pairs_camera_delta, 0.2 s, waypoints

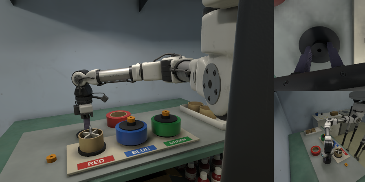R -212 166 739, 3 98 21, 38 18 -91, 35. Base. Camera 1140, -4 -98 -21

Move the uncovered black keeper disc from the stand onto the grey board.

position x=+0 y=+6 z=+1 rotation rx=+0.1 ry=+0.0 rz=+0.1 grip=-35 | base forward=+0 left=+0 turn_left=+0.0
